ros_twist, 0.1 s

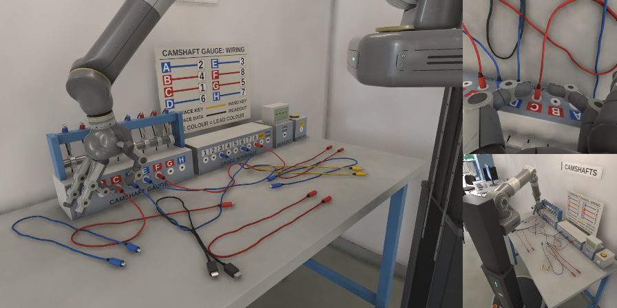R 706 60 920, -3 -14 -99, 48 87 -14, 24, tips 0 -25 158, 30 123 158, 0 23 160, -30 124 158. Base. Camera 230 698 1255, 25 -91 -33, -97 -25 -4

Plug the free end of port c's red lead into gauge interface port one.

twist: {linear: {x: -0.180, y: 0.056, z: 0.071}, angular: {x: 0.05, y: -0.02, z: -0.86}}
gripper: {position: 0.024}
thumb: {thumb_x: 0.000, thumb_y: 0.000, thumb_z: 0.000}
index: {index_x: 0.000, index_y: 0.000, index_z: 0.000}
middle: {middle_x: 0.000, middle_y: 0.000, middle_z: 0.000}
ring: {ring_x: 0.000, ring_y: 0.000, ring_z: 0.000}
cmd_vel: {linear: {x: 0.000, y: 0.000}, angular: {z: 0.00}}
